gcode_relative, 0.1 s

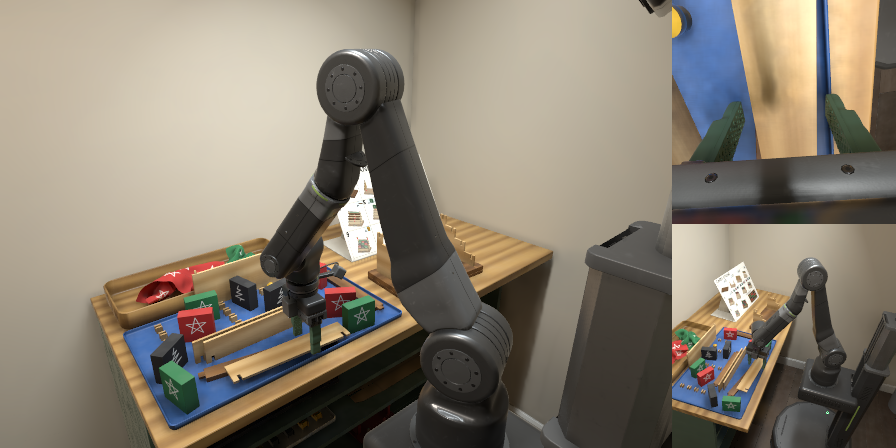R 420 73 32, 0 0 -100, -100 7 0, 69. Base. Camera -268 495 618, 75 -56 -36, -60 -80 -2

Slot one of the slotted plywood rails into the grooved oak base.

G91 G1 X-0.3 Y0.2 Z-0.9
